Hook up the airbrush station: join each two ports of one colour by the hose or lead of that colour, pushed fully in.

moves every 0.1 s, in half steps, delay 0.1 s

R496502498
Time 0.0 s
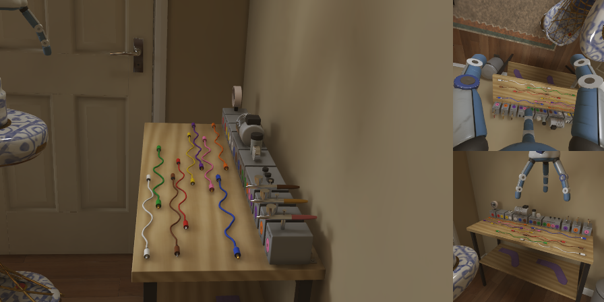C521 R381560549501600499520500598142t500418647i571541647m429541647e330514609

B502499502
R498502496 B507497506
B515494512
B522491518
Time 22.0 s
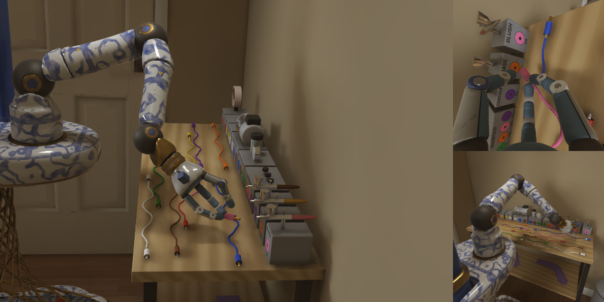C521 R506649538576557470446582520019t500468647i510505648m492505647e452565622

R515506428502462500500
R517510428502462500500
R520514433500464502500
R523518439499468504500
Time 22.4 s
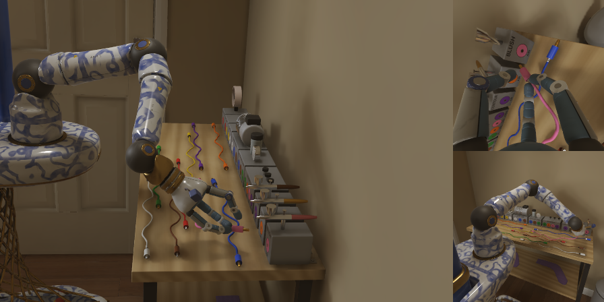C521 R509650523581558493442581505019t500468647i510505648m492505647e453573598

R528520455502476502500
R533520472500486500500
R523512487
R509506496
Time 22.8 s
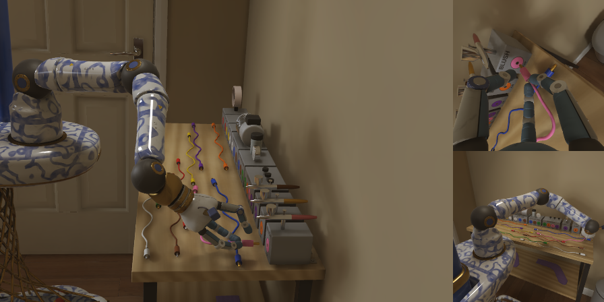C521 R515654514580560508440580494019t500468647i510505648m492505647e450583582

R502502500500500498500
hold
hold
hold
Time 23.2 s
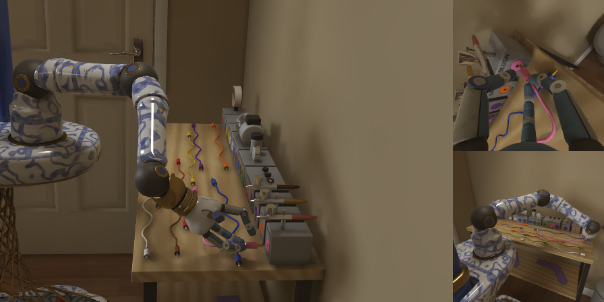C521 R516654514580559509441580494019t500468647i510505648m492505647e450584581

hold
R500500498
hold
R500502498
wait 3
R501500506
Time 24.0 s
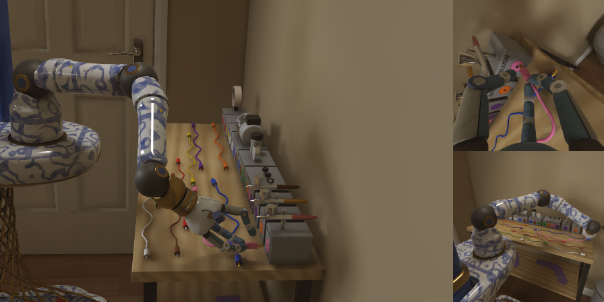C521 R517654514580559508441580494019t500468647i510505648m492505647e449584580

R502500511
R504502511
R507504508
R509504506
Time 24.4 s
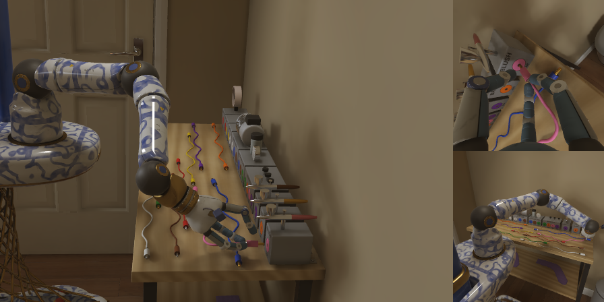C521 R517654516580559508441580494019t500468647i510505648m492505647e450583582

R507506506
R505508503
R505508503
R505508503
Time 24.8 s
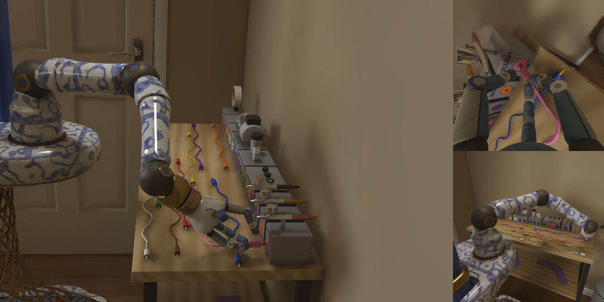C521 R519655517580559509441580494019t500468647i510505648m492505647e450584583

R505508503
R506504501500498500500
R506500499500496500500
R505500495500494500500
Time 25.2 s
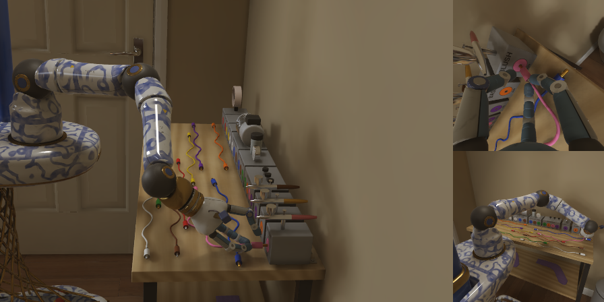C521 R520656517580559509441580493019t500468647i510505648m492506647e450584583

R506500493500490500500
R508500493500488500500
R507500495500490500500
R507500497500494500500
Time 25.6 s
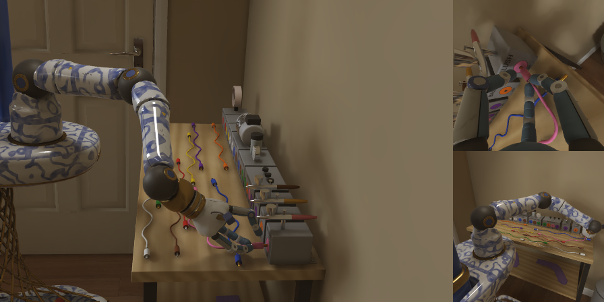C521 R520655516579560515441580489019t500469646i510506648m493506647e449586578

hold
R506502501t500498500
R505502503t500497500
Rt500496500
R509500504t500496501
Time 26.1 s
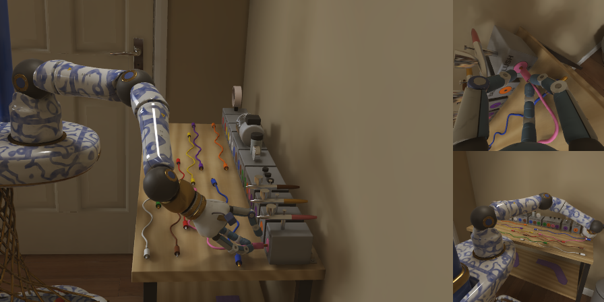C521 R521655515579560516441580488019t500469646i510506648m493506647e448587577

R515498507
R519498508t500499501
R523500507t500498501
R525500507t500495501
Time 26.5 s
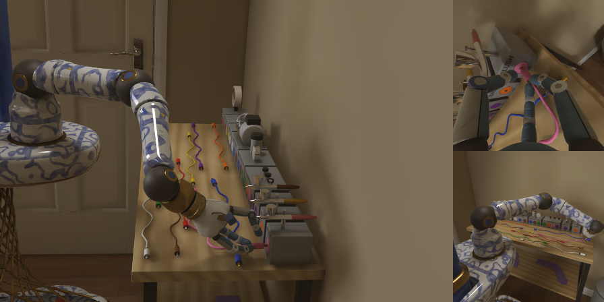C521 R521655515579559516442581488018t500471646i510506648m493507647e448587577

R529502508t500490502
R530502511t500486502
R532500513500498502500t500482502
R532498515
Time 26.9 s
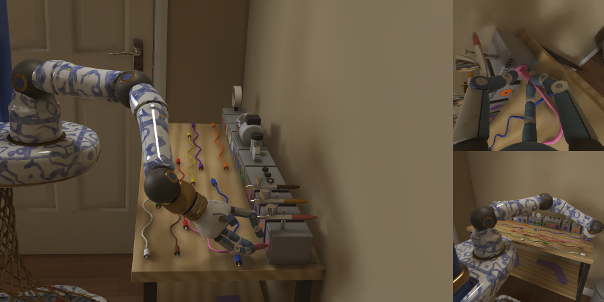C521 R522655514579559516442581489020t500471646i511508649m494509647e448588576

Rt500503499
Rt500512498
Rt500516497
Rt500514497
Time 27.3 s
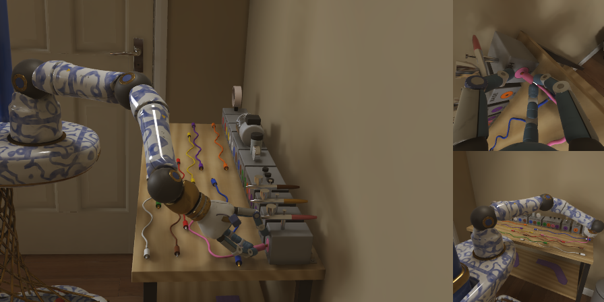C521 R523655514579559516441580490028t500467646i513512650m495514647e448588575

Rt500508498
R519502518t500498500
R515502517
R509502516
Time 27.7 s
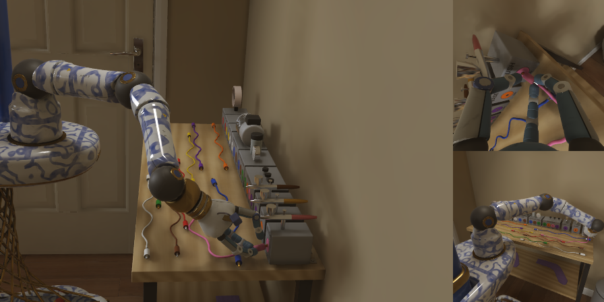C521 R523655514578560516441580489021t500479644i513512650m496515647e448588576

R504502517t500489503
R501500516t500483503
Rt500479503
Rt500481501
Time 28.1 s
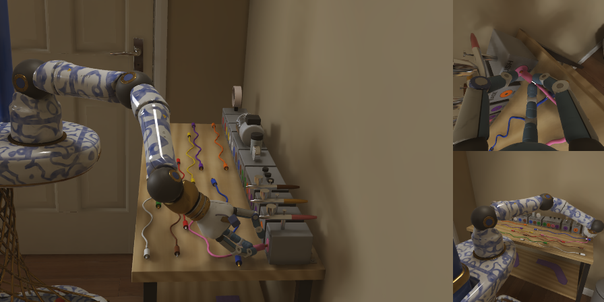C521 R522656515578560517441580490022t500469647i513508650m495510647e448588576

Rt500487501
Rt500496500
Rt500504499i499500497m496502500
Rt500512498i503503498m493504500
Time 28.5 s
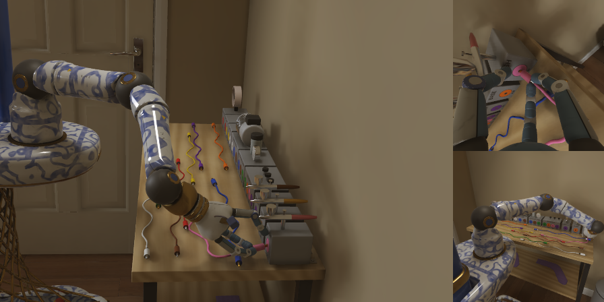C521 R522656515579560517441580491027t500460648i512507649m495509647e448588576

Rt500515497i505505498m491505500
Rt500514496i503503497m492504500
Rt500509497i499499498m498501500
Rt500499500i497497500m503498500
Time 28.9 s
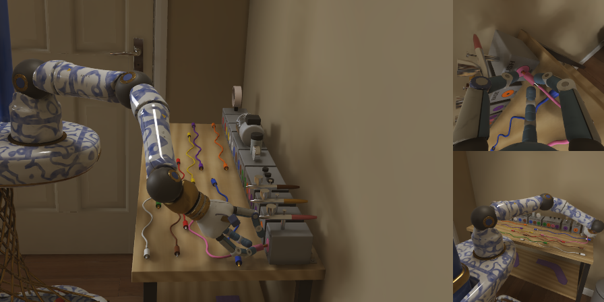C521 R523655515579559517441581491025t500476644i516510646m487513646e448588575

Rt500486504i497497501m505497500
Rt500473506i497498501m505497500
Rt500465504i496497500
Rt500465502i495496500
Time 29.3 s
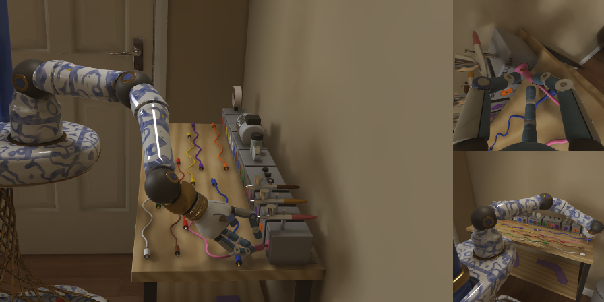C521 R522656515579559517442581490022t500474646i513508647m490511647e448588576

Rt500469499i495497500
Rt500479499i498499500
Rt500492499i501501500
Rt500504499i504503499
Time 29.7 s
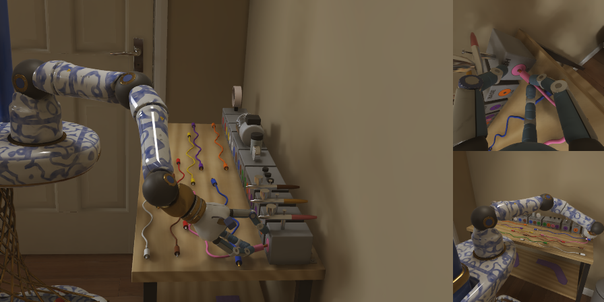C521 R522656514580558516443581490034t500450648i509505647m491510647e448588575

R511496517494498501500t500501499i499499500m491500500
R505502515496500491500t500503499i499500500
R499506514498504479500t500507500i501500500
R496510511498506471500t500512500i501501500
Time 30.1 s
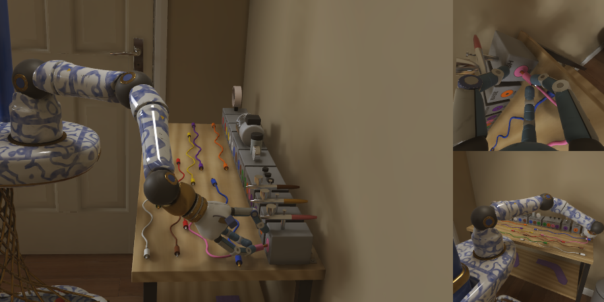C521 R522655514581556516445583492033t500456647i510506647m485510647e448588575

R490512508499508467500t500512500
R490512500498510471500t500512500
R491510496499508477500t500512500
R497506497499504485500t500503499i499500498m506496498
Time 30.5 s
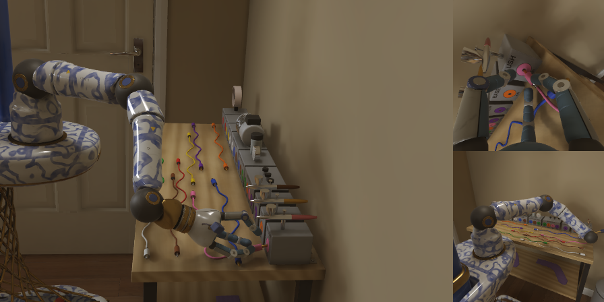C521 R521656516592537511463593496027t500470647i512506647m482510647e447590575

Rt500505500i506504500m499500500
Rt500504500i507504500m499501500
hold
hold
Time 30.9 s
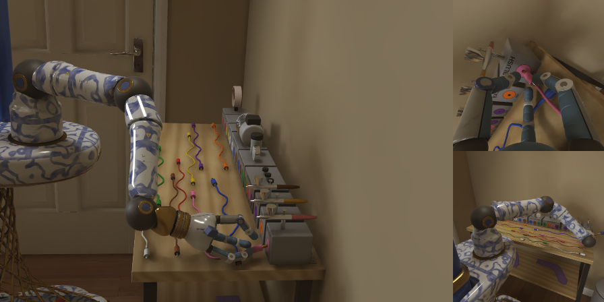C521 R520657515595531509470595496023t500478647i515508646m483510646e447591574

Ri503503500
Ri502503501
hold
hold
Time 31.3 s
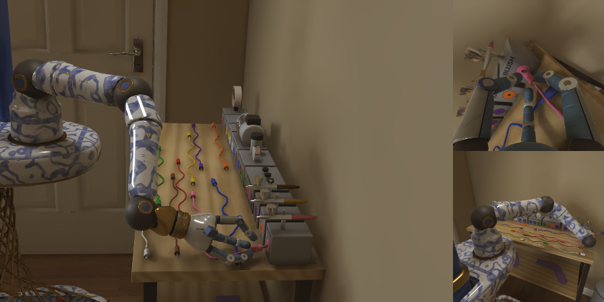C521 R520657515595531509469595496026t500480647i519510647m483510646e447591574

hold
R499510494t500505500i495498500m504497500
R498516489502500500500
R500512492t500505500i494498500m504497500
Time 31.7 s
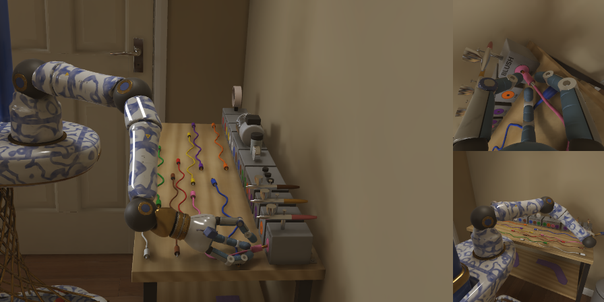C521 R520658514595531509469595496021t500482647i517508647m484509647e447592573

R500506498t500505500i494499500m505498500
Rt500504498i493499497m507497497
Rt500517491i477490486m522488486
R503498505t500527482i466484472m533482472
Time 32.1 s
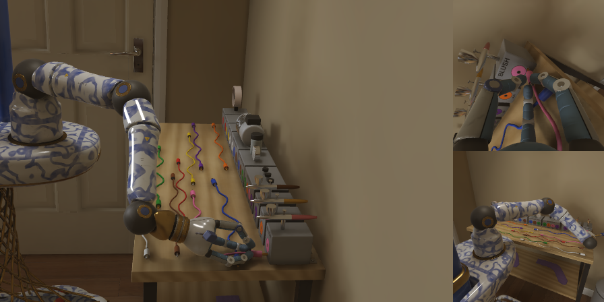C521 R520659513595531510469595497006t500489645i510503645m490505645e446593572

R502494509i471485475m528484475
R502492511t500520486i474486477m525486478
R504494509t500518488i476488481m522487482
R509496506t500494503i505504504m494503504
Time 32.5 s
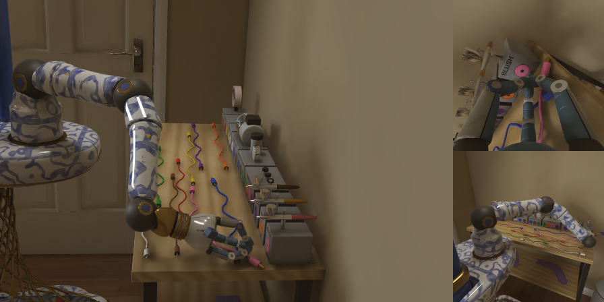C521 R521657515595531510469595497000t500493643i506502643m495503642e447592574

R514498503t500495502i503502502m496502502
R518500502t500497501m497501501
R518502502i499500500
R518502502t500508496i490495494m510494494
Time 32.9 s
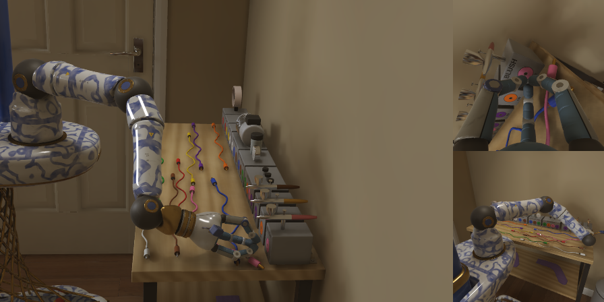C521 R524656516595531510469595497004t500489645i508504645m492504644e447591574

R518500502t500515491i480489486m519489487
R518500502t500518489i478488482m522488483
R516500501t500511494i485492489m514492490
R510500500t500504498i493496496m506497496
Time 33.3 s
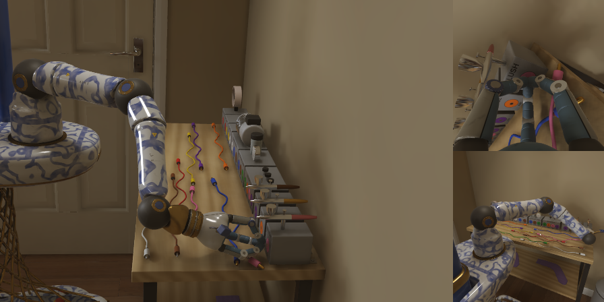C521 R528656516595531510469595497000t500493643i505502643m495502643e447592574

R500500500t500497501i501501501m498501501
R484504499t500496501i503501501m497502501
R472508498m498501501
R472506496t500503499i497498498m503498499
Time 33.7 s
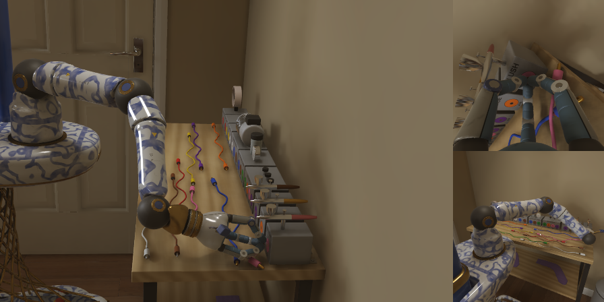C521 R526656516595531510469595497003t500489645i508503644m492503644e447592575

R480504498t500513494i485492490m515492491
R490502500t500521487i475486479m525486479
Rt500520486i475487478m524487478
Rt500513491i483490486m517490486
